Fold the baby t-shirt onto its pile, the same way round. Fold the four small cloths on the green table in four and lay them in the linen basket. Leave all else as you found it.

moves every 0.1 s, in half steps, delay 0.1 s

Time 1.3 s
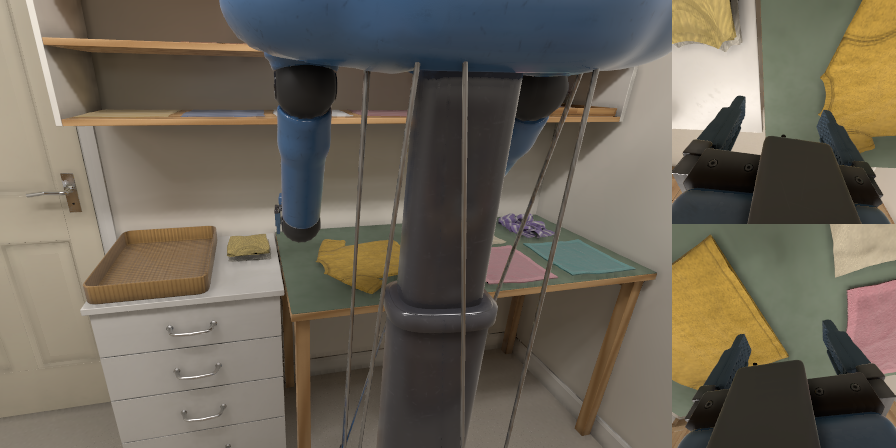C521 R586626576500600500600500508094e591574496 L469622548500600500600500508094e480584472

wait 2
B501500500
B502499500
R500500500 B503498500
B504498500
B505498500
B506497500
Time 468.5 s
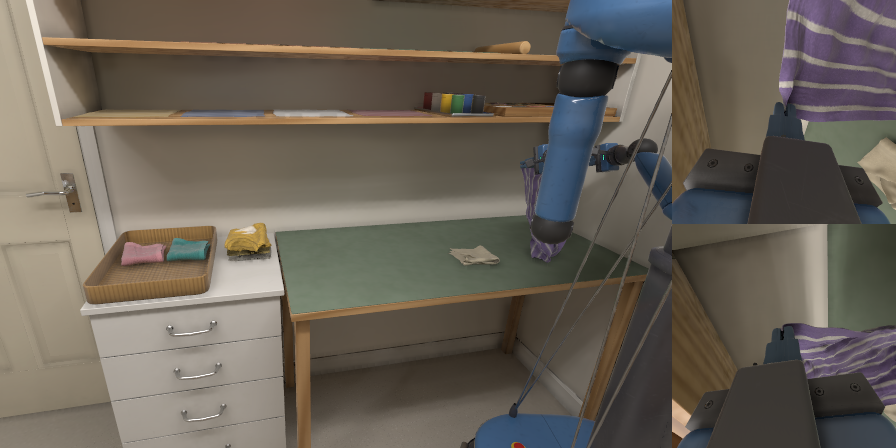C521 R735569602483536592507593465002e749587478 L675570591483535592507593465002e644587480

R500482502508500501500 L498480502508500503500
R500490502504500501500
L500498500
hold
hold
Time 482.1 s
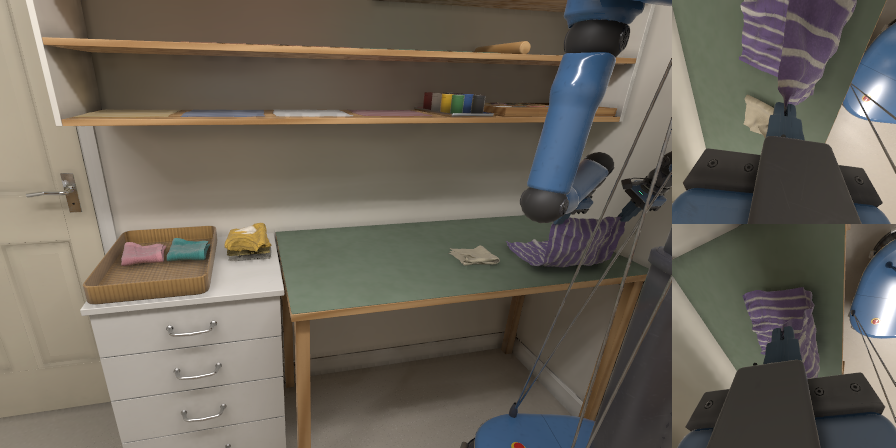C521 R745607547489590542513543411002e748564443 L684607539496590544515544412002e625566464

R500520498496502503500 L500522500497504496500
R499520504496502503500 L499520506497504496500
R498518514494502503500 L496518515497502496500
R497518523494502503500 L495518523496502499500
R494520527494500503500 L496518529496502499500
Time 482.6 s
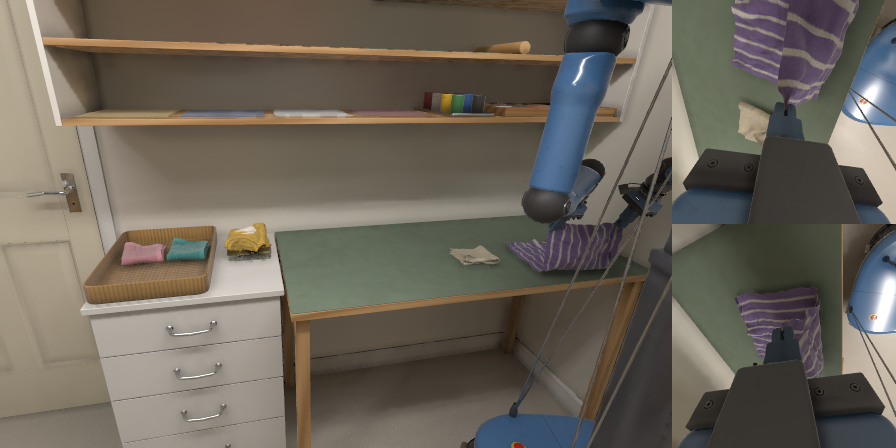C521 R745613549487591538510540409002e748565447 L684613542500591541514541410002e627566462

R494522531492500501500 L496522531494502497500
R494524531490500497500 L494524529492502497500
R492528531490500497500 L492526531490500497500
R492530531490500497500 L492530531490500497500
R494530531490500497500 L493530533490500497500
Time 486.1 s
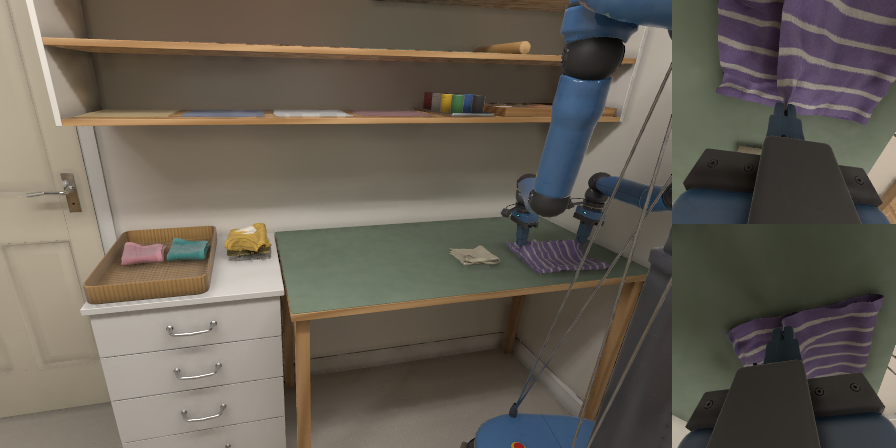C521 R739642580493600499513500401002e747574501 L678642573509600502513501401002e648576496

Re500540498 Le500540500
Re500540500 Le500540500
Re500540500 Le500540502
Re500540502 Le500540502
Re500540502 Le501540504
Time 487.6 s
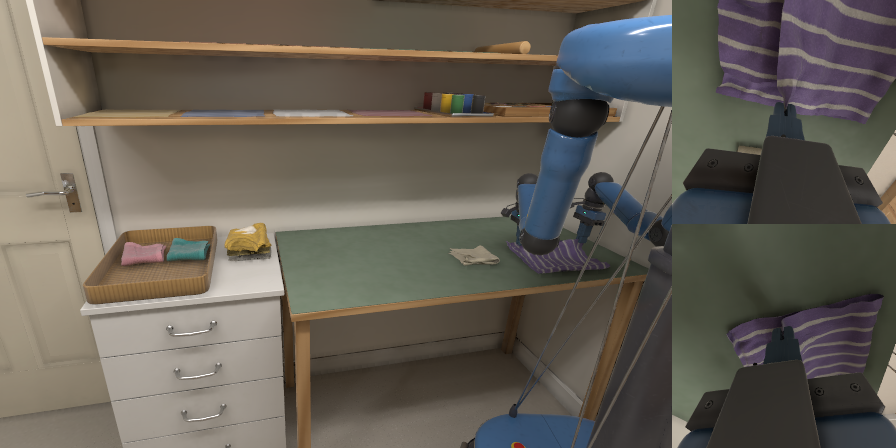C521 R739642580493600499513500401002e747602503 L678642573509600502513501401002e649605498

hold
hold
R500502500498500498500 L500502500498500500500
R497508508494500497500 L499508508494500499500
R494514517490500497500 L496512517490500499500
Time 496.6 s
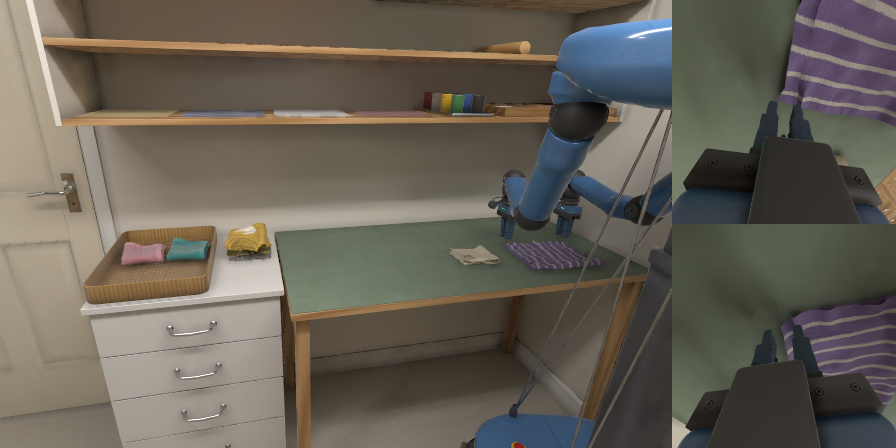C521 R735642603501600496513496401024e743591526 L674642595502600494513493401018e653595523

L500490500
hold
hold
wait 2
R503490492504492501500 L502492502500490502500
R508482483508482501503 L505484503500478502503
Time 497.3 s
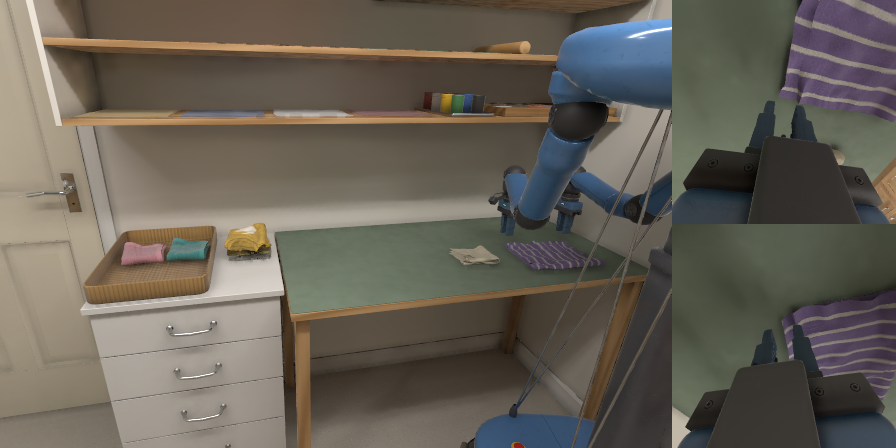C521 R735641603501600497514497401024e743591525 L674641595502600493515493401024e654594523

R509482479508480501500 L506482501502474502500
R509482477506480501504 L508484501502474502504
R507482477506480501500 L508486501500474502500
R505486475508480501500 L508488503500474502500
R505490475508480501500 L508492503500474502500
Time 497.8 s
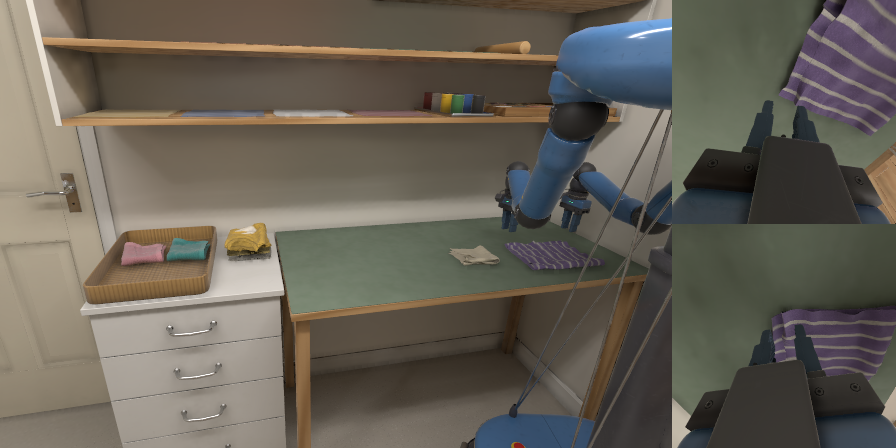C521 R736636597500600504531504405028e744596518 L676637596501600495536495407028e654594524

R504492473506478501504 L510492503500474502504
R504494471506474499500 L512494502500474502500
R504498471506470497500 L512496502500472502500
R502498469505468495500 L515498504500470500500
R499498466503468495503 L515498504500470500504
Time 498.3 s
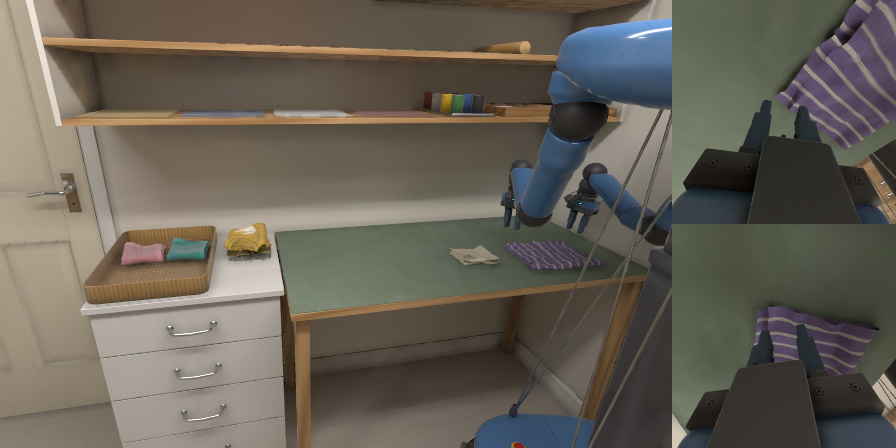C521 R738634589498599511555510417032e746602506 L679635597501600495562496421032e656593525

R499498466503468495500 L517498504500472502500
R501498465505468495500 L519498503500472502500
R501498462505468495500 L520498501500470502500
R501498462504468497503 L520496501500470500504
R499500462504468497500 L521496503500472500500
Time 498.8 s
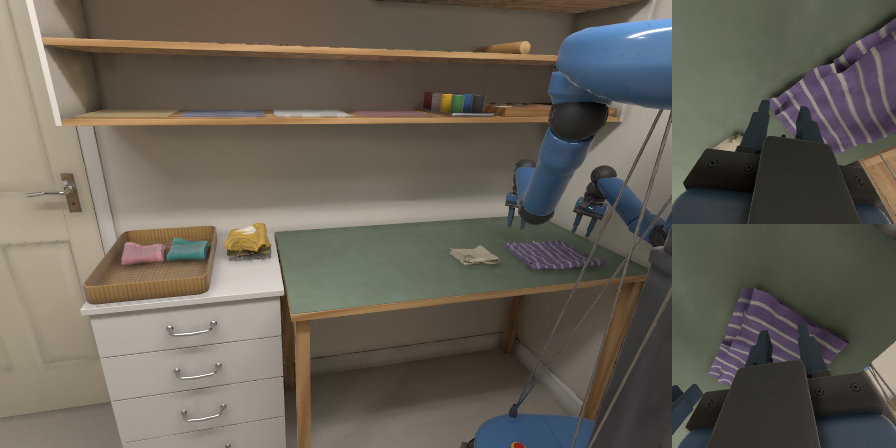C521 R737634580499599515577510437035e746605497 L684635598501600495580497440036e658591526

R499500462505468495500 L521498503500472502500
R499498462505468495500 L521500503498470502500
R499498462504468497504 L521500503498470500504
R497500462504468497500 L521498503500472500500
R497500462505470495500 L523498503500472502503
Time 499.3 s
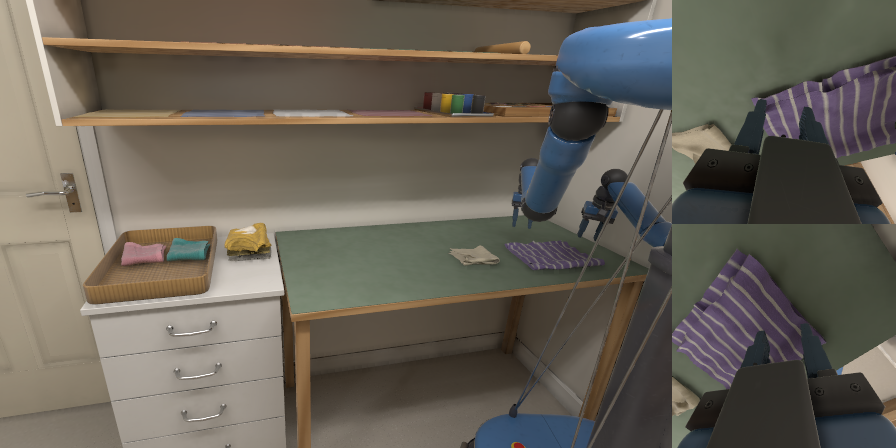C521 R737633569497598519593510464042e747607485 L690634599501600495594497465044e661589528

R490502461503472495500 L522500501500472502500
R482504460501474496504 L520500501502474502503
R468504460501476494500 L521502503502476500500
R456506462501476494500 L523502503502476500503
R448508459499476496500 L522504501500476502500
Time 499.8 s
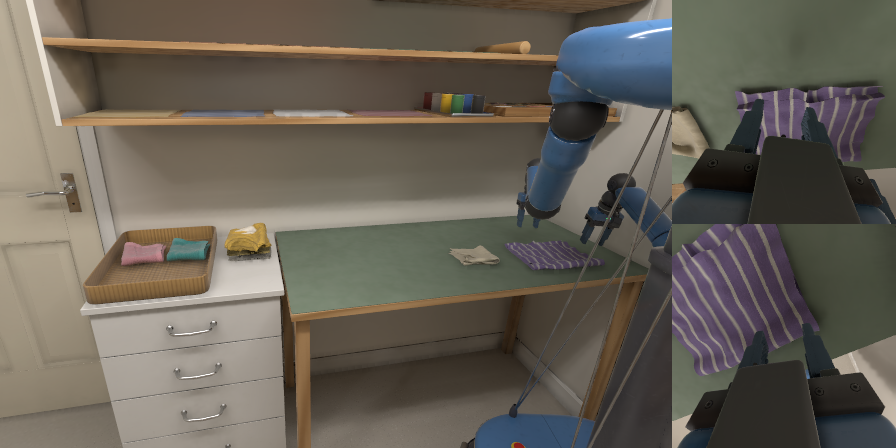C521 R731634557497598521600505493046e749608473 L696635599501600496600498492053e665588529

R442510458499476496504 L522506501500476502503
R438510458501476496500 L523506503502476500500
R438510460501478496500 L521506503502478500500
R462506475500488498500 L512502500500486500500
R489502491498496500500
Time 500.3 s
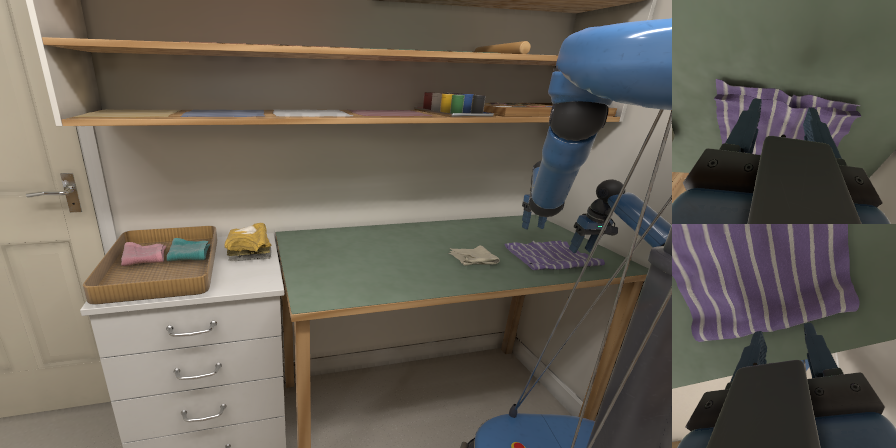C521 R715637547497598521599500514050e751608468 L702636600501600497599499514056e667586530

hold
hold
R500498500
R498500500 L500502500500500500496
R496510501498500500500 L504512499502500502500
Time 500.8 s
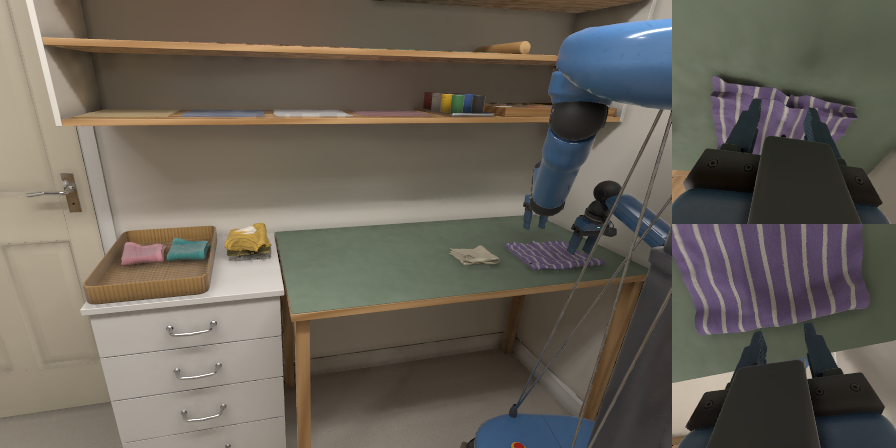C521 R715637546496598520599501515050e751608468 L702636600501600497599499515056e667586530

R494522503494500499500 L508524497502500502493
R494526503492500497500 L510532497502500500500
R494526503490500497500 L510534497502500500500
R494526501490500499500 L508532497502500500497
R494524503492500499500 L507530495502500500500
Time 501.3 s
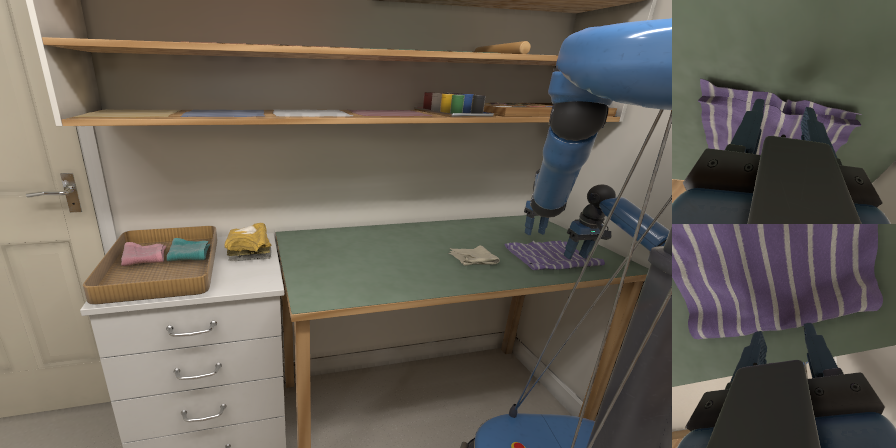C521 R713643547498599514599500515050e750608471 L704643599500600498599500515049e668586529

R496526503492500497500 L506528497
R500528500490500497500 L502526498
R500526498 L500522500
R500522500 L500518500
R500516498 L500512500
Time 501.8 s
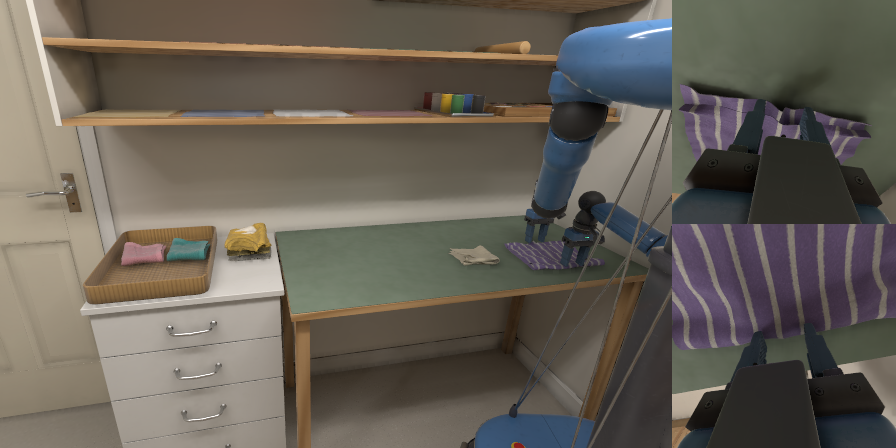C521 R712651547499600506599500515050e748608474 L705651599500600499599500515046e669587529

R500512498 L500508500
R500510500 L500508500
R500508500 L500506500
L500504500
hold
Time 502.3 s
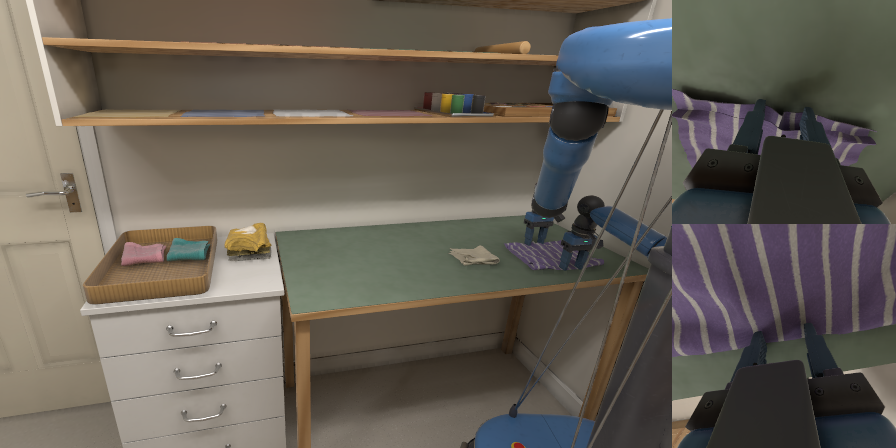C521 R712653547499600506599500515050e748608473 L705653599501600499599500515046e669586529

hold
R500504500500500500490 L500504500500500500492
R500504500500500500490
R500504500498500500490 L498502500
hold
R500504500
hold
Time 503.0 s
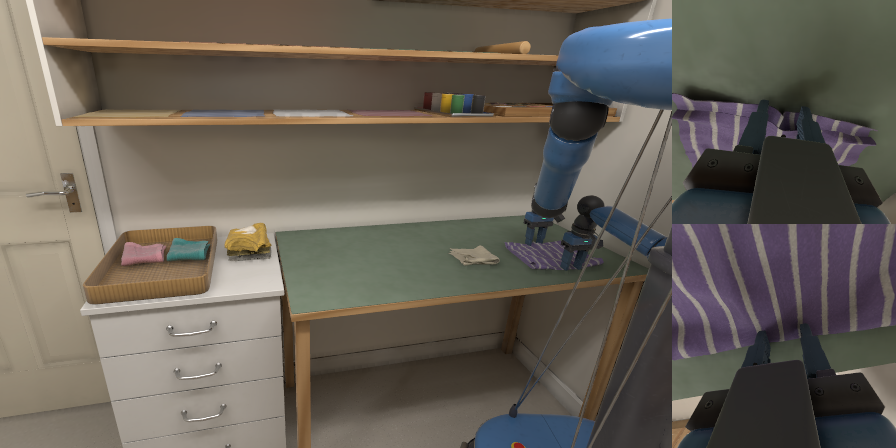C521 R712653547499600506599500515041e748608474 L705653599501600499599500515039e668587529

R500504500500500500492 L500504500500500500492
hold
R498504500
hold
R500504500500500500492 L498504498500500500491
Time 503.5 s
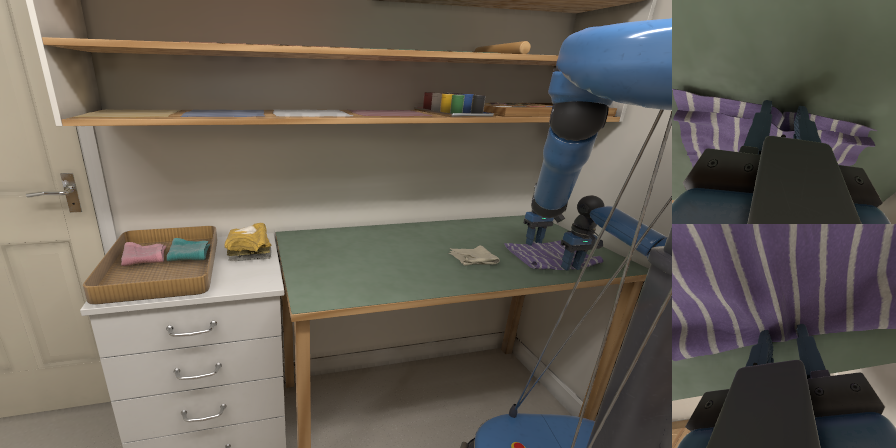C521 R712653547499600506599500514033e748608474 L705653599501600500599499515031e668587529

hold
R500504500
hold
R500504500500500500490 L498504498500500500493
R498504500
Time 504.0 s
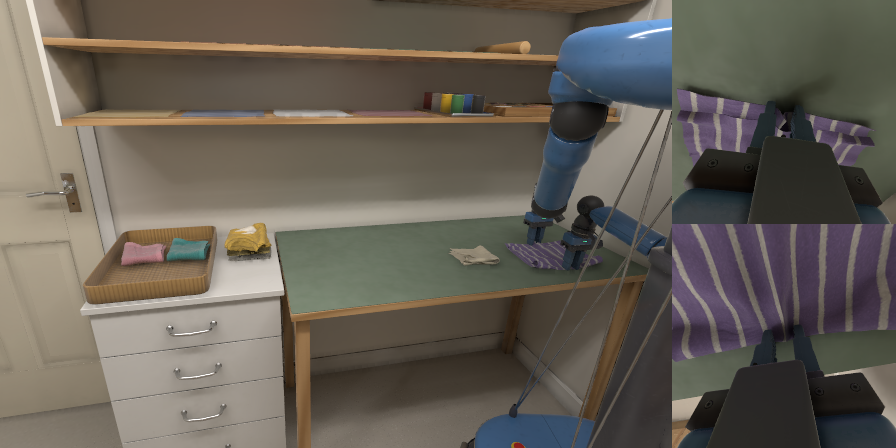C521 R712653547499600506599500514016e748608474 L705653599501600500599499515016e668587528

hold
hold
R500504500500500500493 L498504500498500502493
hold
L498504498
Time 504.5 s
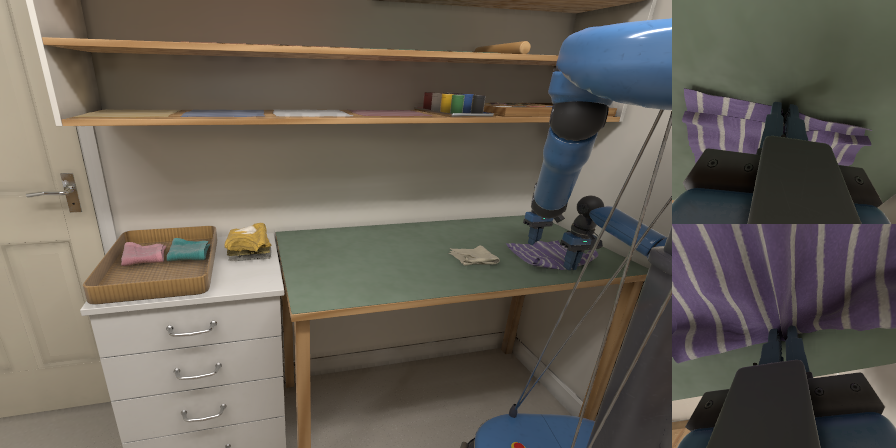C521 R711653547499600507599500514010e748608474 L705653599500600499599500515008e668587528

hold
hold
R500504500498500498495 L498504500500500500495
R500504500498500498495
R500504500500500500500 L498504498
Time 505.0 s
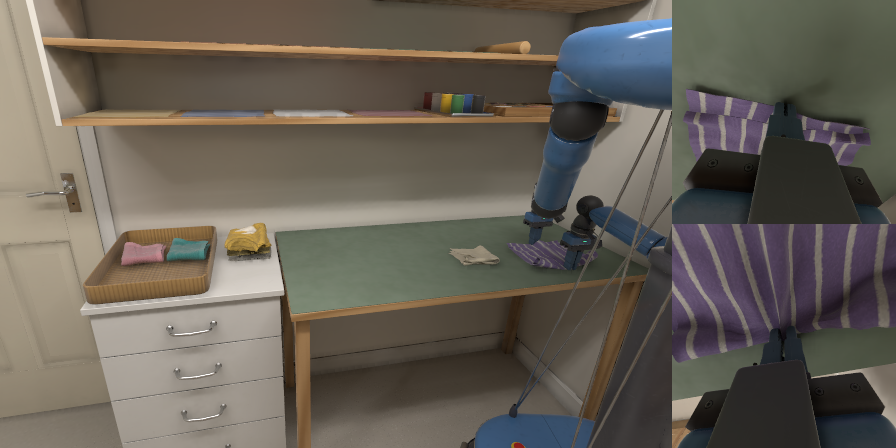C521 R711653547499600506599500514008e748608474 L705653599500600500599500515003e668587528

hold
hold
L498504500500500500490
hold
hold
hold
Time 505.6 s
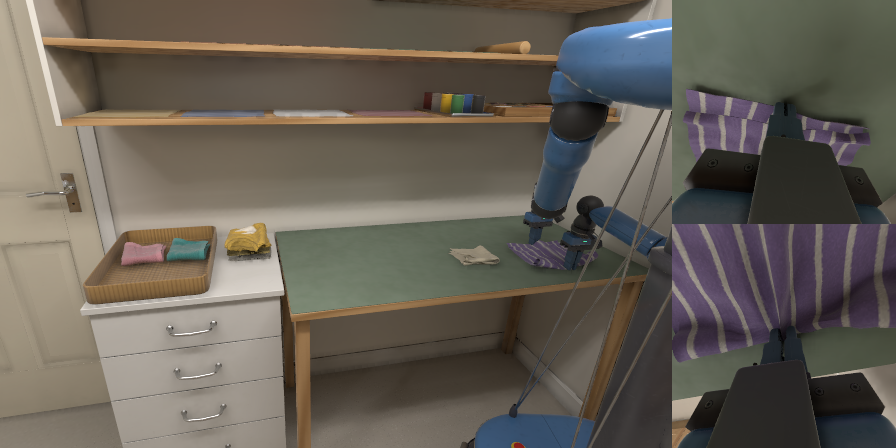C521 R711653547499600506599501514008e748608474 L705653599501600500599499516003e668587528

hold
R500500500 L498498500
R500494500 L496490501
R500486500 L498484502
R500478500 L500478502
R500472500 L500472500
R500470500 L500468500
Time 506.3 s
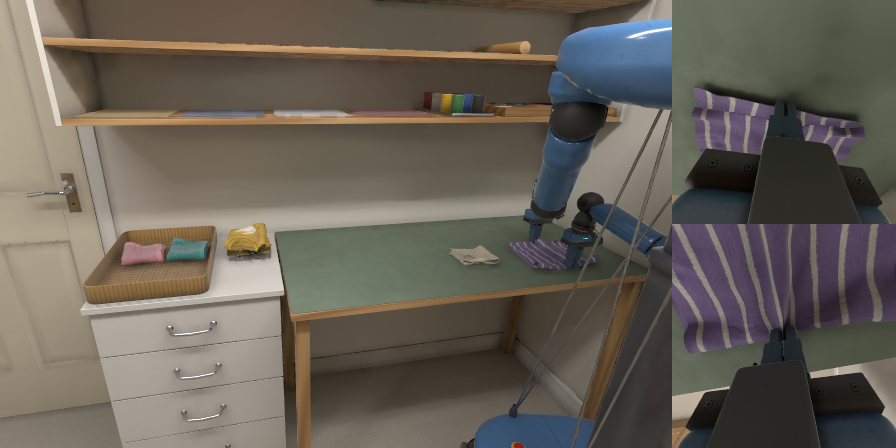C521 R711649547499600506599500514007e748608475 L704648599501600500599499516002e668587528

R500470500 L500470500
R500472498 L500472500
R500474500 L500474500
R500480500 L500478498
R502488500
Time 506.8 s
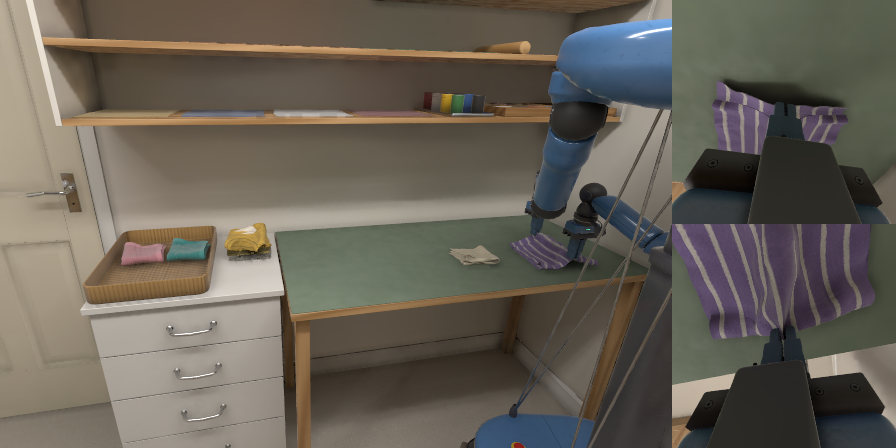C521 R711642547499600506599500514007e747608476 L704642599501600500599499516002e668587528

hold
hold
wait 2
R498496498 L500494500
R498484498e500486500 L500484500e502484502
R500468500e500468500 L500468500e502466502
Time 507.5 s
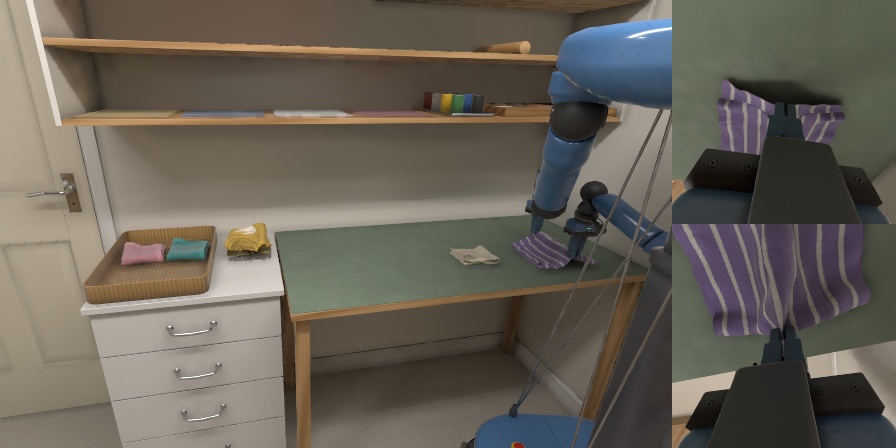C521 R711640547499600506599500514007e747607477 L704640599500600500599500515002e668586528

R500456500e500458500 L500456500e500456502
R500448498e498458502 L500448500e500456502
R500450498e498460502 L500450500e500458502
R500456500e498460502 L500456498e500460502
R500460502e500460500 L500460498e500460500
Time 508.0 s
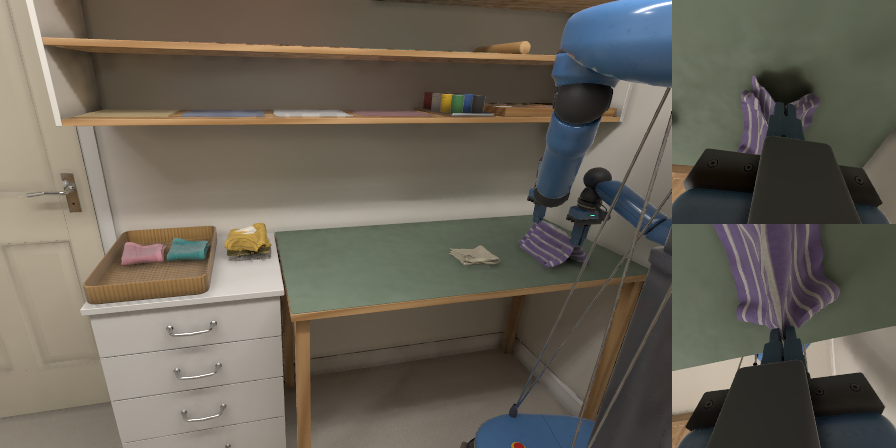C521 R711629547499600506599500514007e747598477 L704628599501600500599499515002e668577528

R500462500e500460500 L500462500e500458502
R500462498e500460498 L500462500e500458502
R500464498e502460498 L500462498e500458500
R500472500e501460496 L500472498e500460500
R502486500e502476498 L500486500e500476500
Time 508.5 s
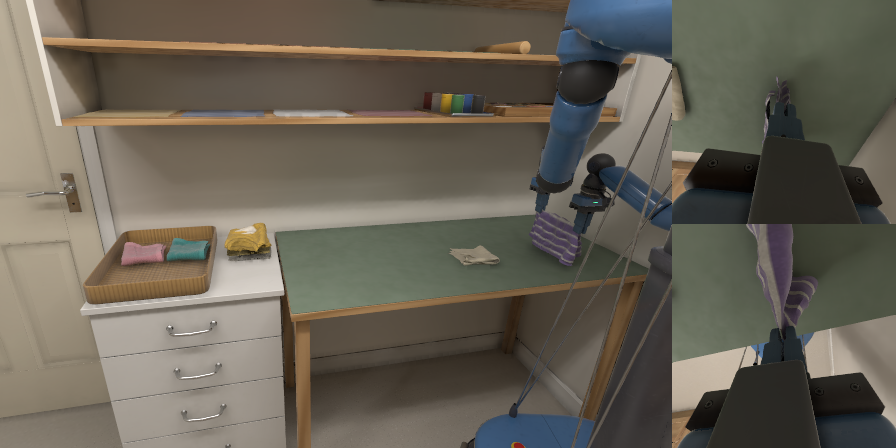C521 R711618547499600506599500514007e747586477 L704617599500600500599500515002e668565528

hold
L500500500
hold
hold
hold
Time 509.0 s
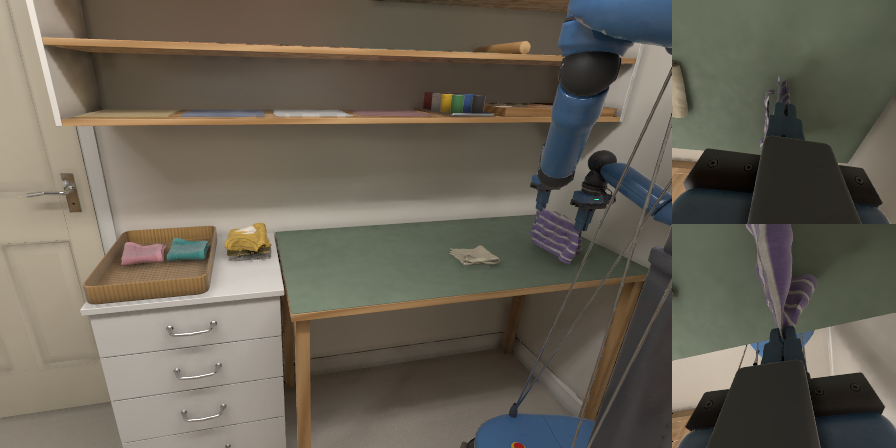C521 R712616547499600506599500514007e747583476 L704616599500600500599500515002e668562528

hold
hold
hold
hold
hold
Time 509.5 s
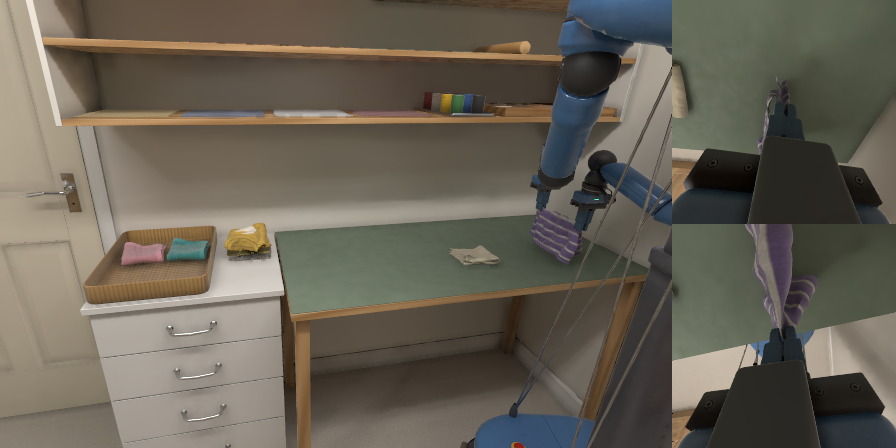C521 R711616547499600506599500514007e747583476 L704616599500600500599500515002e668562528

hold
hold
hold
hold
hold
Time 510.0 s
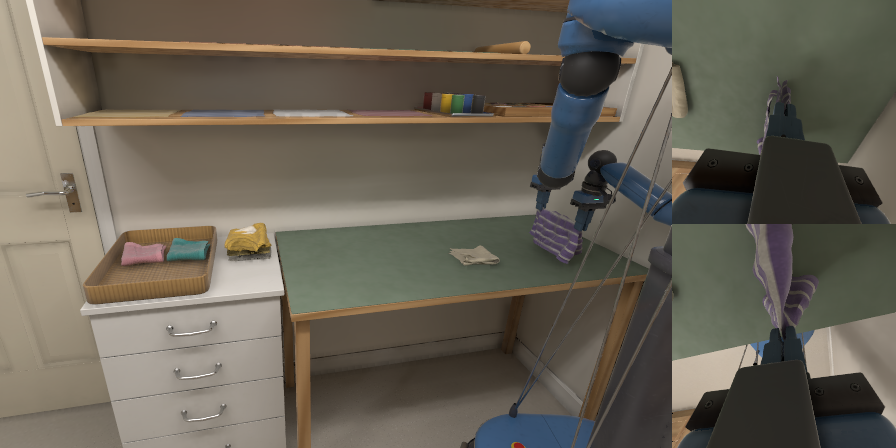C521 R711616547499600506599500514007e747583476 L704616599500600500599500515002e668562528

hold
hold
hold
hold
hold
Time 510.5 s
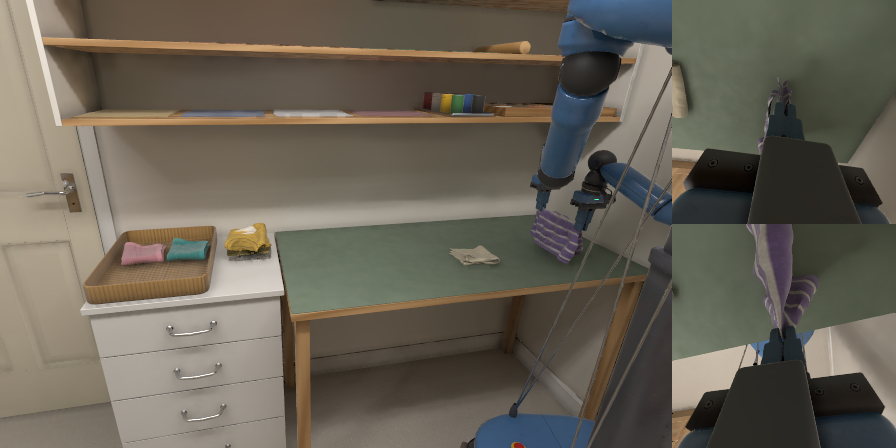C521 R711616547499600506599500514007e747583476 L704616599500600500599500515002e668562528

hold
R502498500500496498500 L496498499500498500500
R504498501500492498500 L492498499500492498500
R506500503501488496500 L486500498499488496500
R511500505501484494500 L481500497501484496500
R513498504501480494500 L477500497503480494500
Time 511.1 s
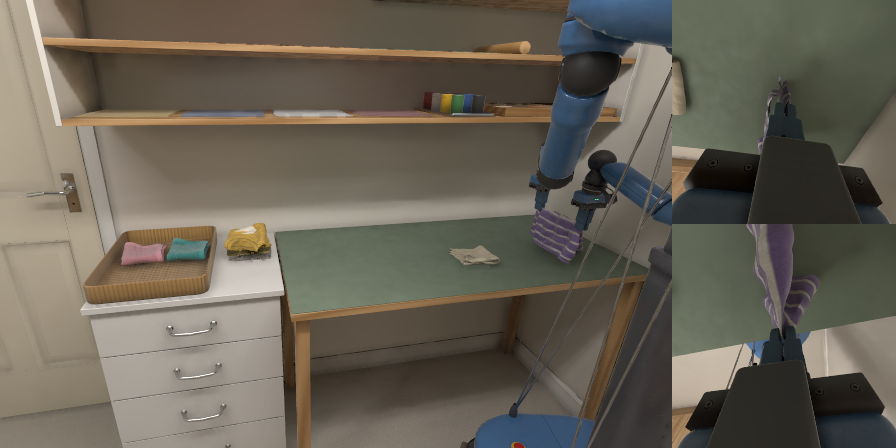C521 R713616548500600506598498520007e747583477 L703616599502600500598498521002e666563527

R515498506503476494500 L475498495503478494500
R515498508503476494500 L475498493501476494500
R516498510503476494500 L475498491501476494500
R514496510503476492500 L475498491503476494500
R514496510503476492500 L475496491505476493500
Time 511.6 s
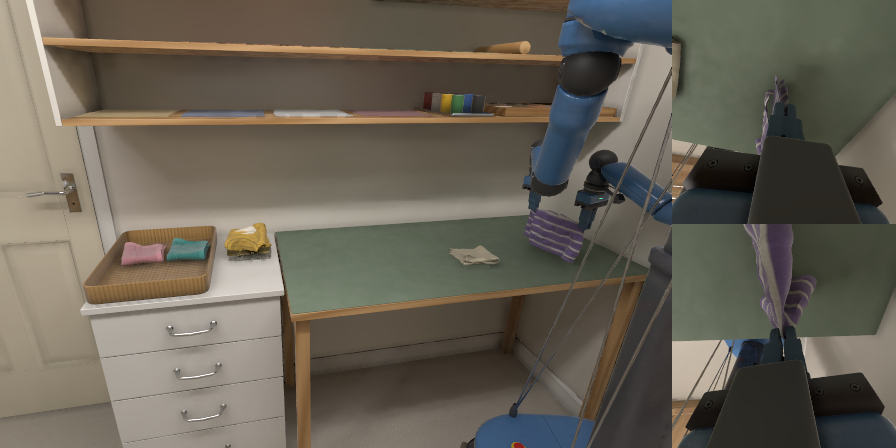C521 R717616550505599509590491543007e747583477 L695615597508600503590491543002e660569521

R514496512503476494500 L474496489503476494500
R512496512505476493500 L476496489503476494500
R512494512505476493500 L476494489505476493500
R512494514505476493500 L478494487505476493500
R512494516505476495500 L480494487505476495500
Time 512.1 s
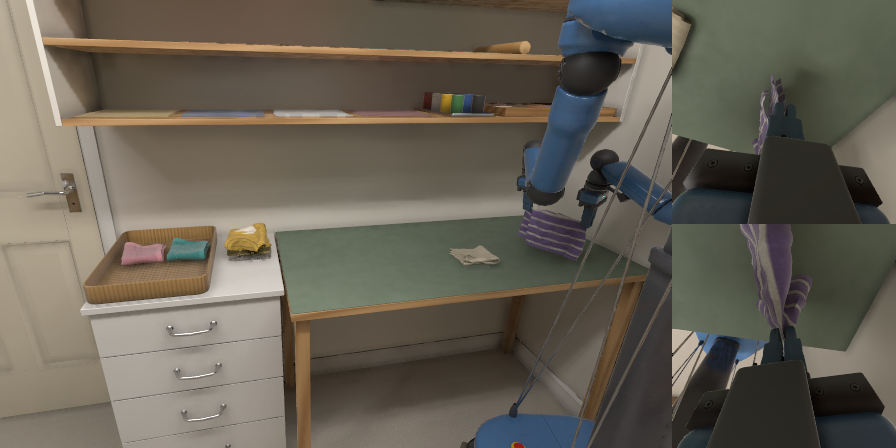C521 R720615553509599514578484560007e747583476 L689614595513599509578484560002e655573516

R510492517505476495500 L480494487505476495500
R508492517505476495500 L480492485505476495500
R508490517507476495500 L480492485505476495500
R508490517507476495500 L482492484505476495500
R508490517505478495500 L482490484505476495500
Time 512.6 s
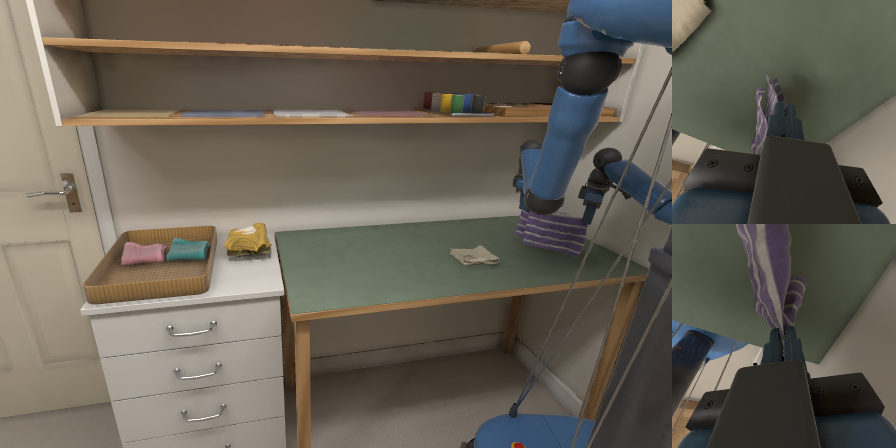C521 R723613558510597522561477576007e747583476 L683612591515597518561477576002e651577507

R507490519505478495500 L481490482506474497500
R505488522508476497500 L483488482508474497500
R503486522508476497500 L485488482508476497500
R503486520508476497500 L485488482508476497500
R503486520508476497500 L487486482508476497500
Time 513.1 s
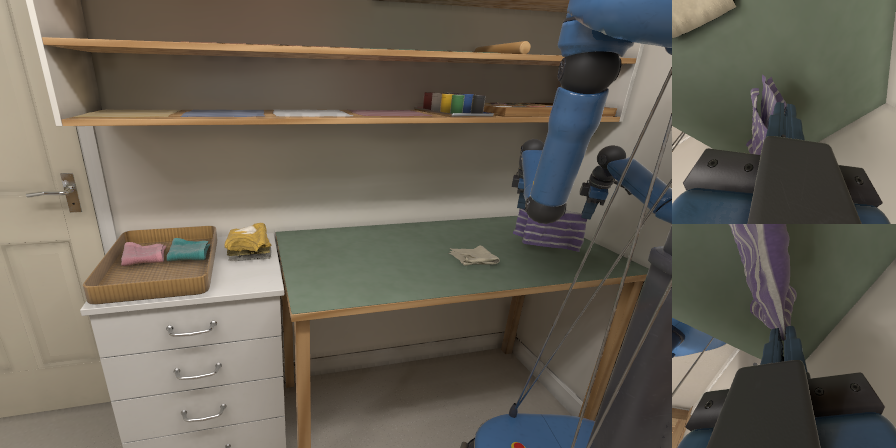C521 R725610563508595530541470586007e747583477 L678609586514595527541470586002e648580498

R503484522508476497500 L489484479506476497500
R501484522508476497500 L489484479506476499500
R499484522508476499500 L489484481508476499500
R499484520506478499500 L491484481508478499500
R499484518506480499500 L491484481506480499500
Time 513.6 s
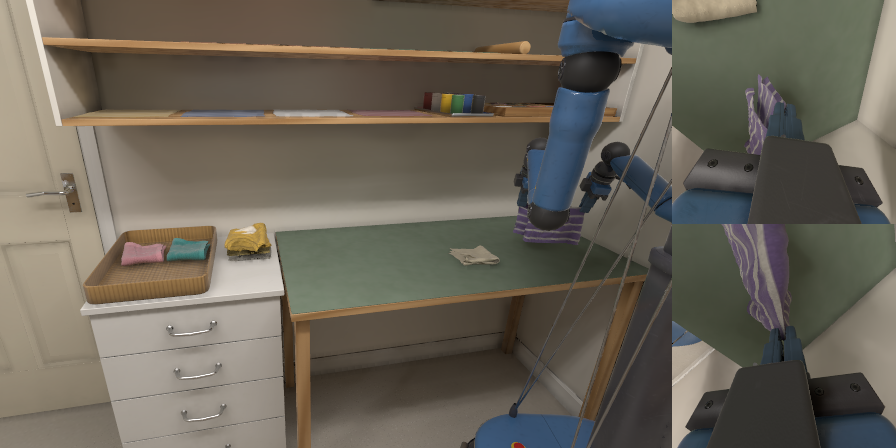C521 R725606570502593537519463591007e747583478 L675605581508593536519463591002e646582490

R498484516506482499500 L494486485506482499500
R498486514506484499500 L496488488504484499500
R497490510504488499500 L497490490504488499500
R499492508502492500500 L499492494502492500500
L499496496
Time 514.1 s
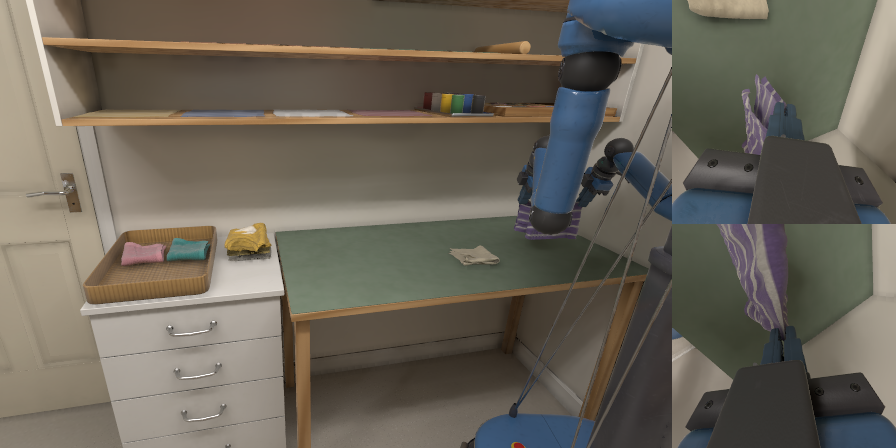C521 R725602574496591542504458591007e747583480 L673602577503591542504458591002e645583485

hold
hold
L500500500
hold
hold
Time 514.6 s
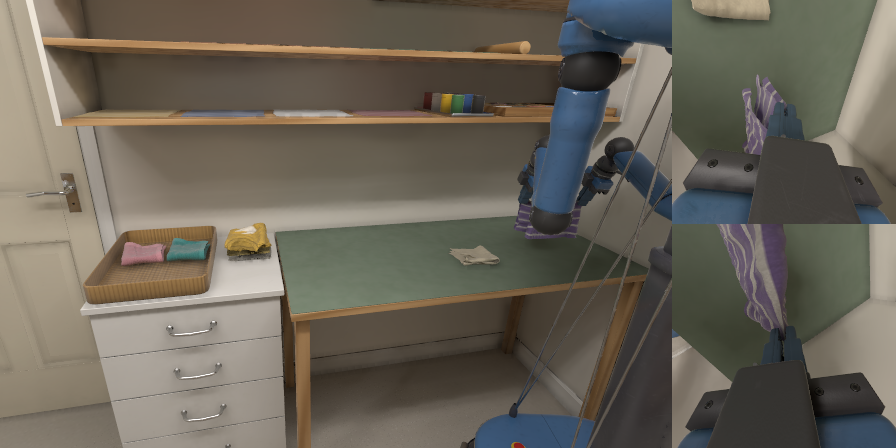C521 R725601574496591542503458591007e747583480 L673601576502591542502458591002e645583485

hold
hold
hold
hold
hold
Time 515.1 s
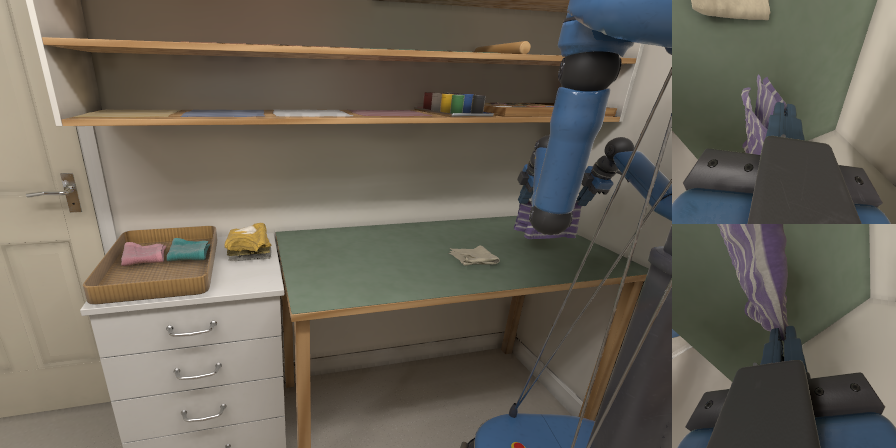C521 R725601574496591542503458591007e747583480 L673601576502591542502458591002e645583485

hold
hold
B500501500
B499504500
B498508501
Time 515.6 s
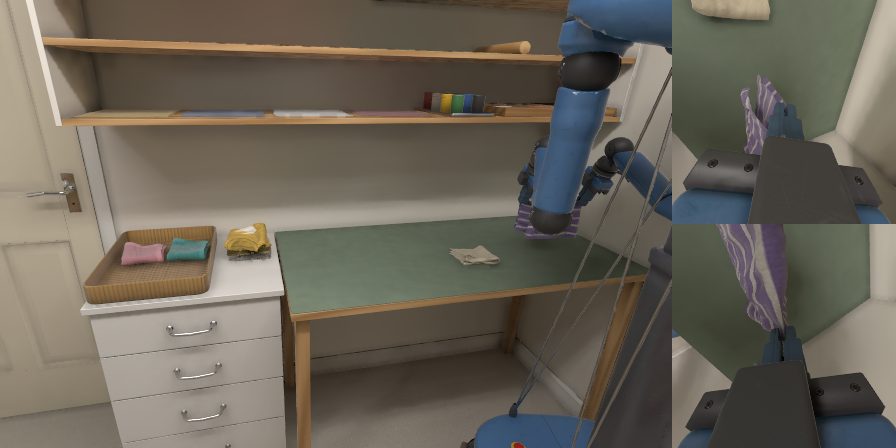C521 R725602574496591542503458591007e746583480 L673601576502591542502458591002e644583485

B497511502
B497514502
B496517502
B495520503
B495523503
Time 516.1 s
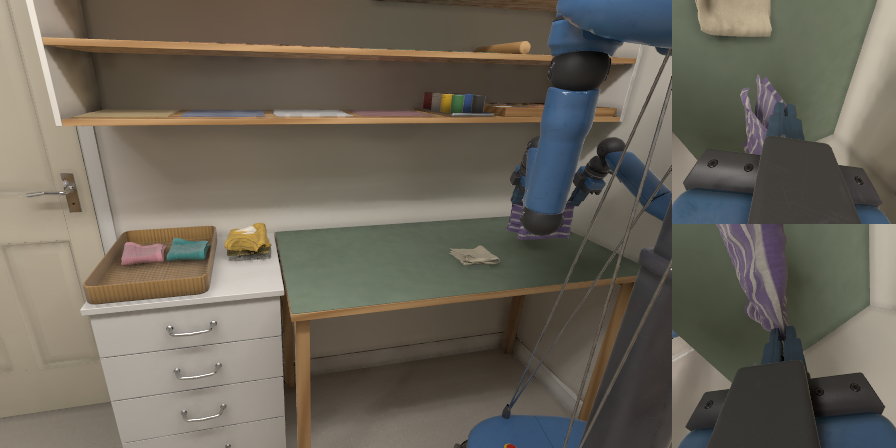C521 R716601573495591542502458591007e740583479 L664601575502591542502458591002e638583484

B494526503
B493528504
B493531504
B493534504
B492536505
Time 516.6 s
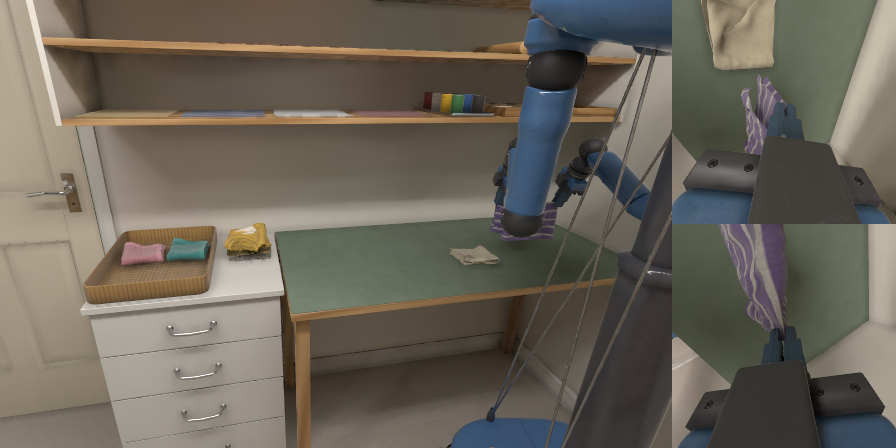C521 R697601570495591542501458591007e720583476 L645601571501591542500458591002e619583479

B491538506
B490541506
B490543505
B490544505
B489546506
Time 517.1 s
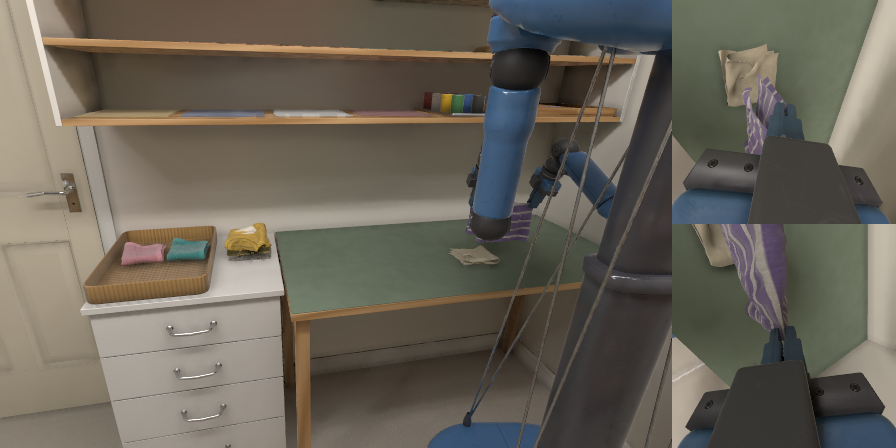C521 R671601565494591542499458591007e697583472 L619601565500591542498458591002e595583473

B488548507
B488550507
B488551507
B488552507
B488553507
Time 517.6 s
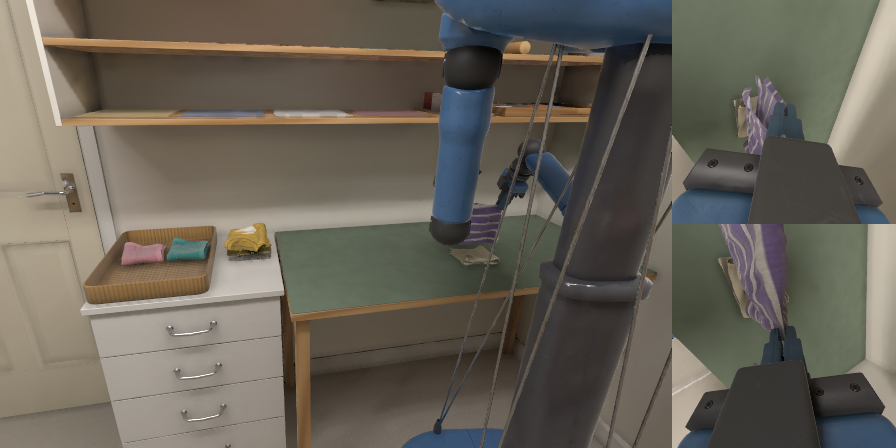C521 R639601559493591542496458591007e668583467 L588601557499591542496458591002e566583464

B487554507
B487555507
B487555507
B487556508
B487556508
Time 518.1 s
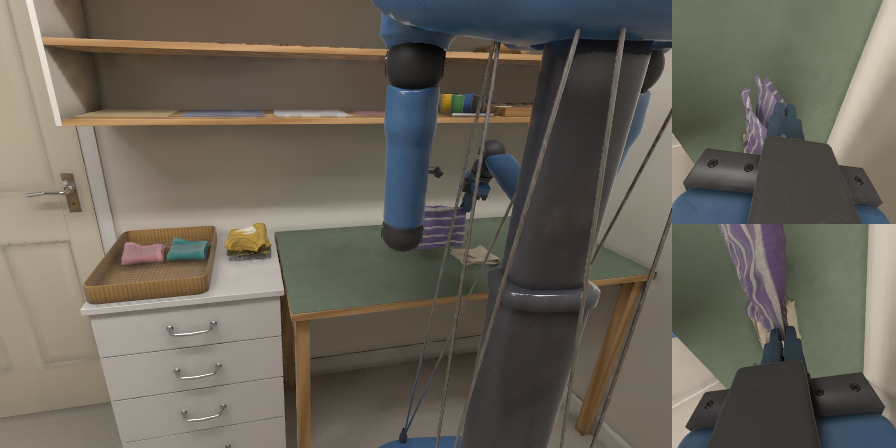C521 R606601551492591541494458591007e637583460 L554601548498591542493458590002e535583454

B487556507
B487556507
B487555508
B487555508
B487554507
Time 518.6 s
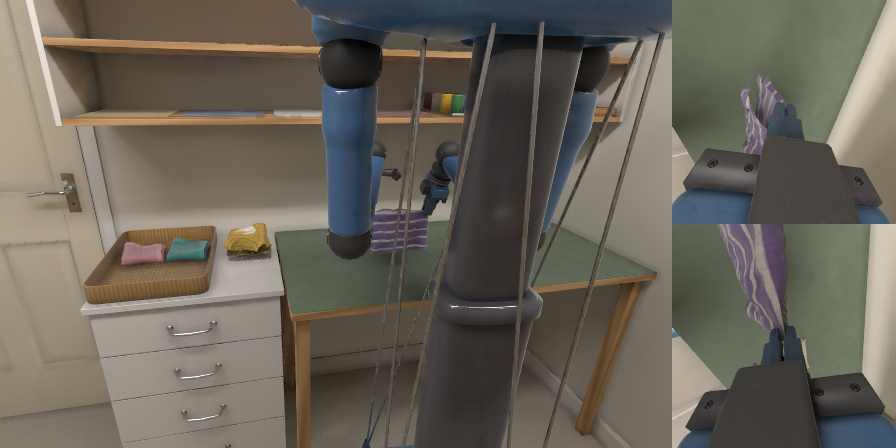C521 R571601542490591541491458590007e605583452 L520601537497591542491458590002e504583443

B487553507
B488552507
B488551507
B488550506
B489548506
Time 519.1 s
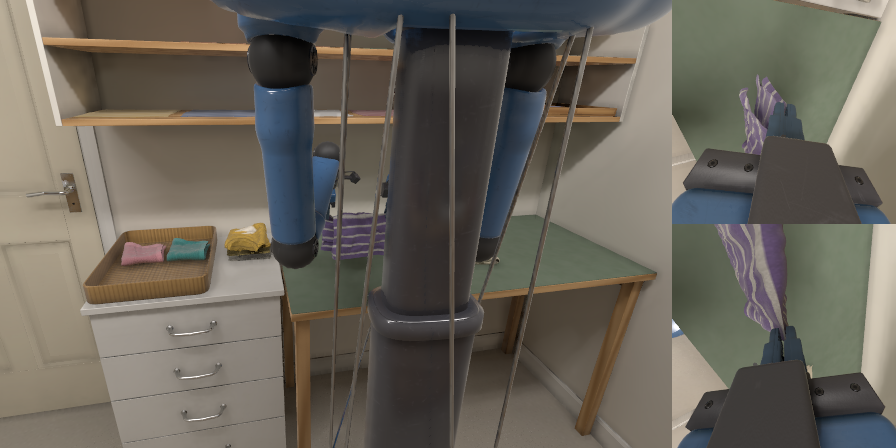C521 R543601534489591541489458590007e581583445 L491601528496591542488458590002e480583434

B490546506
B490544506
B490542506
B490540506
B491538505
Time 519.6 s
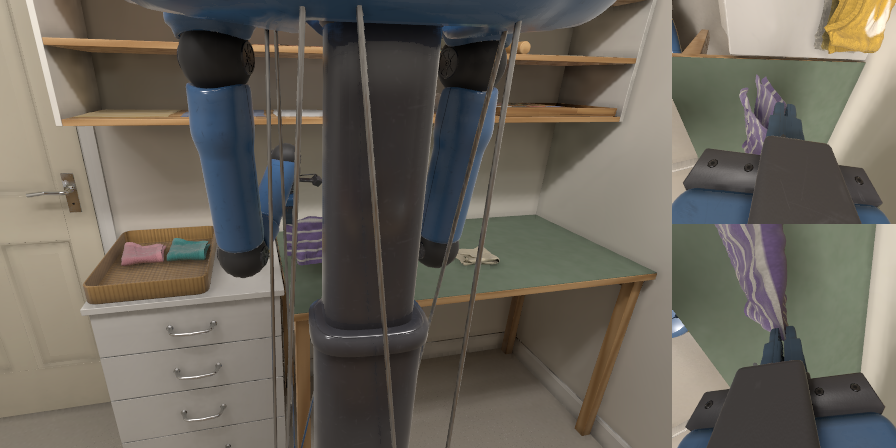C521 R516601525489591541487458590007e556583437 L464601518495591542486458590002e455583424

B492536504
B492534504
B492531505
B493528504
B495525503
